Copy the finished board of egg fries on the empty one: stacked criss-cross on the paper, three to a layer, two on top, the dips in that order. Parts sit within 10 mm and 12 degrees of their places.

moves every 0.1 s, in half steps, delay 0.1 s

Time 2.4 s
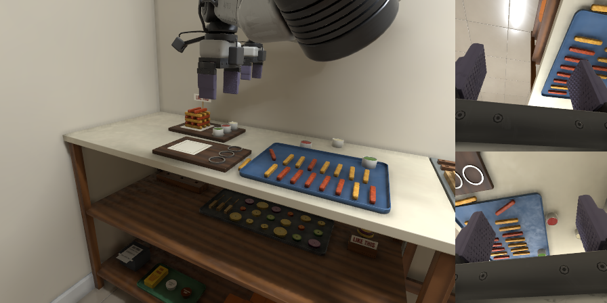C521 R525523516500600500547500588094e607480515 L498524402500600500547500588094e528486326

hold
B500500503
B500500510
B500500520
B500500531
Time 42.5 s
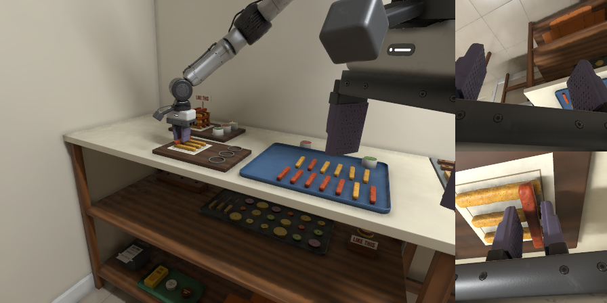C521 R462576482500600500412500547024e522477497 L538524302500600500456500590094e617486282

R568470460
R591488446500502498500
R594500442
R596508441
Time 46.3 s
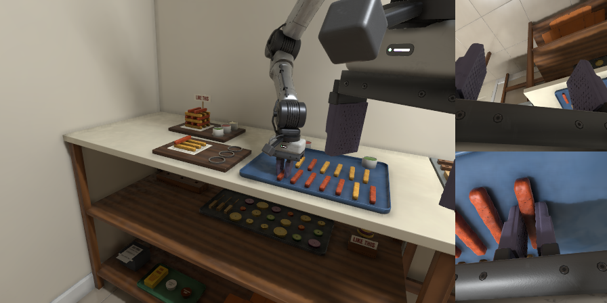C521 R547585431500600500414500550013e549494500 L538524302500600500456500590094e617486282

R472452519
R446454536
R425468548
R413482554500498500500
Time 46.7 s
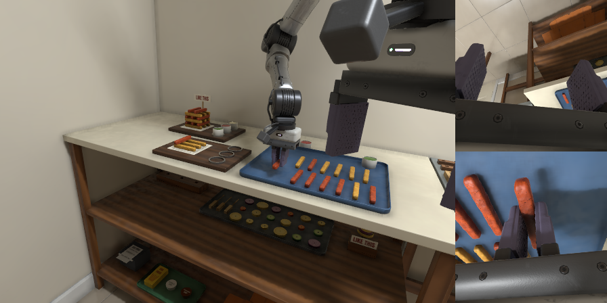C521 R541576435500600500414500550013e545488505 L538524302500600500456500590094e617486282

R411490556
R410490556
R411492556
R411492556
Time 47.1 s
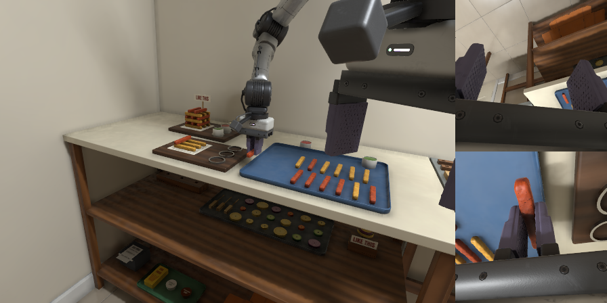C521 R523573447500600500413500550013e538479511 L538524302500600500456500590094e617486282

R412492558500498502500e469464511
R411492556
R410492556
R411494556
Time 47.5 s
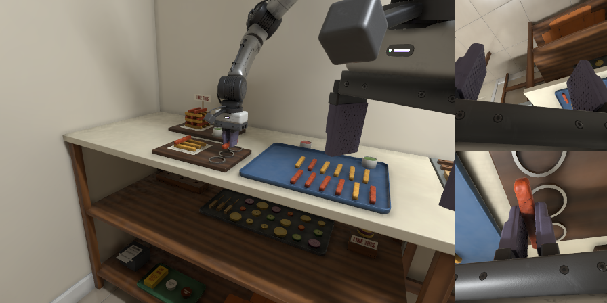C521 R504572459500600500413500549013e532472513 L538524302500600500456500590094e617486282

R411498556
R411500556500498500500
R413502556
R419502551
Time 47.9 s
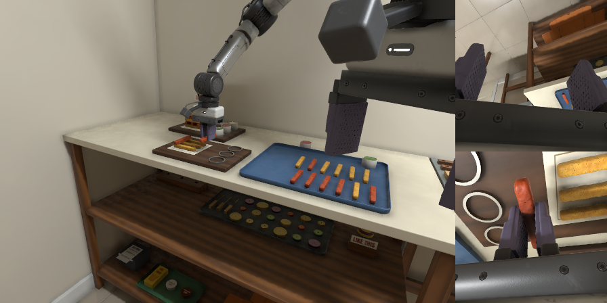C521 R485571471500600500412500548013e528469512 L538524302500600500456500590094e617486282

R438502539
R457500529
R477502515
hold
